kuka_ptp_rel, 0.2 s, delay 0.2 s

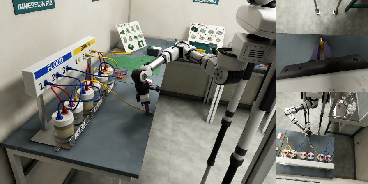R joints 57 92 -104 119 98 -89 45, 593 -5 24, -29 -8 -95, -27 96 0, 14. Torso joints 690. Camera 484 960 668, 16 -86 -48, -97 -22 8

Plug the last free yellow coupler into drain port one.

PTP_REL {A1 0.75, A2 1.59, A3 3.13, A4 1.02, A5 1.10, A6 -1.21, A7 -4.47}
GRIP(0.0)
SET_torso({t1 0.9})
